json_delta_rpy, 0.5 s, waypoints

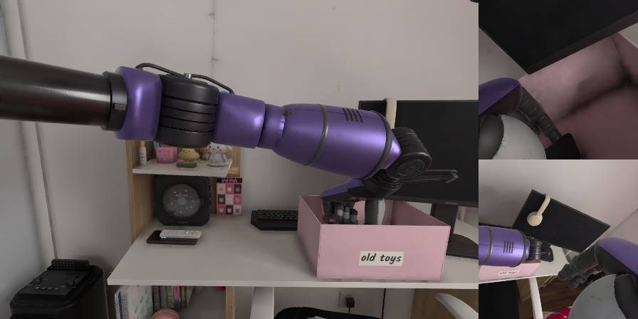R 607 -22 1309, 0 0 -100, 100 0 0, 168, tips 26 -19 216, 37 182 218, 7 183 219, -22 184 213, -49 181 180. L 1030 194 789, -1 1 -100, -57 -82 0, 31, tips 26 -44 218, 27 -124 219, 11 -79 109, -18 -75 98, -38 -73 89. Camera 325 -32 1164, 69 70 -18, 72 -70 1

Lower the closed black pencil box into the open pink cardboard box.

{"right": {"position": {"x": -0.3, "y": 0.0, "z": 0.0}, "thumb": {"thumb_x": -0.1, "thumb_y": 0.1, "thumb_z": 0.0}, "index": {"index_x": 0.0, "index_y": -0.1, "index_z": 0.0}, "middle": {"middle_x": 0.0, "middle_y": -0.1, "middle_z": 0.0}, "ring": {"ring_x": 0.0, "ring_y": -0.1, "ring_z": 0.0}, "little": {"little_x": 0.0, "little_y": -0.1, "little_z": 0.0}}, "left": {"position": {"x": 0.3, "y": 0.0, "z": -9.1}, "rotation": {"roll": 0.5, "pitch": -0.8, "yaw": 0.1}, "grip": 0.10, "thumb": {"thumb_x": 1.1, "thumb_y": -22.3, "thumb_z": -5.5}, "index": {"index_x": 2.7, "index_y": 23.1, "index_z": -5.0}, "middle": {"middle_x": -0.7, "middle_y": -0.4, "middle_z": 0.1}, "ring": {"ring_x": -0.4, "ring_y": -0.6, "ring_z": -0.4}, "little": {"little_x": 0.9, "little_y": 0.1, "little_z": 0.0}}}
